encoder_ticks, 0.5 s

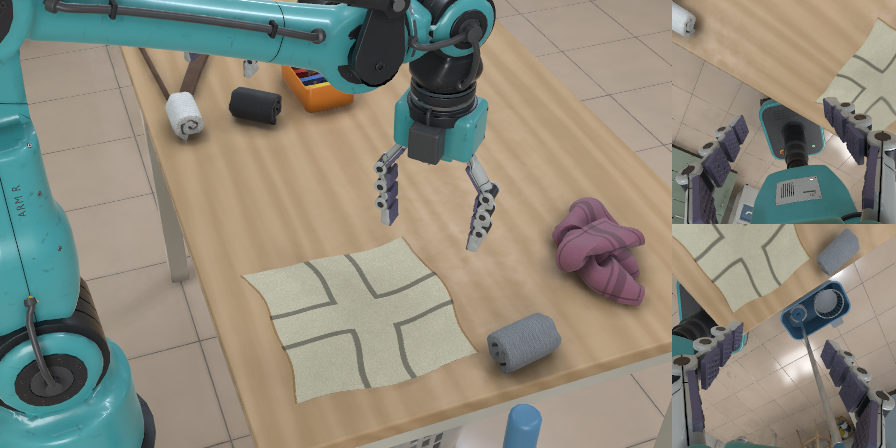R joints 40 2 109 0 90 -39, 356 -452 295, 0 0 -100, -2 -100 0, 91. L joints -24 27 102 0 89 23, 565 -55 298, 1 0 -100, -2 -100 0, 88. Torso joints 181. Camera -363 -686 937, 68 33 -65, 43 -90 -1
2505,2076,3293,2048,3072,1602,91,1779,2351,3211,2047,3064,2305,88,181

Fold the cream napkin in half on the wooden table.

2407,2218,3408,2044,3071,1872,59,1653,2272,3391,2041,2971,2249,60,181
